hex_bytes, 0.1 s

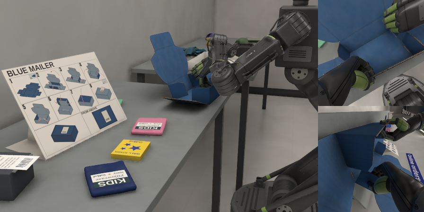R 198 402 1801, -72 63 29, -38 -1 -92, 0, tips 16 45 122, 21 58 122, 4 57 120, -12 73 122, -28 75 109. L 254 400 1582, 41 91 0, 85 -38 -37, 0, tips 14 -39 123, 22 -52 121, 5 -54 118, -12 -73 122, -28 -75 109. Base. Camera 466, 0 30 95, 100 1 0

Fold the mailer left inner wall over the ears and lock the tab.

8307EE7DD81A77C813FFF800800800800800800800800800800800800800800800800800800800800800FFF800800800800800800800800800800800800800800800800800800
